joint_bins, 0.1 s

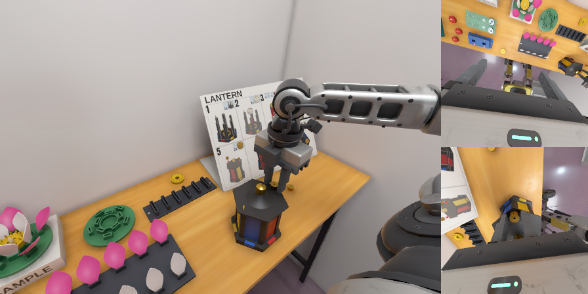R joints 41 94 -42 125 -88 87 -59, 310 -385 132, 0 0 -100, -100 -2 0, 28. L joints 153 21 -123 73 -35 106 -138, 400 140 469, 0 0 -100, 0 -100 0, 110. Torso joints 364. Base. Camera 109 -56 476, 65 -52 -55, -63 -78 0

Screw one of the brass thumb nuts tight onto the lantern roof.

127 128 129 128 128 128 87 64 128 128 128 128 128 128 128 255 128 128 128 128
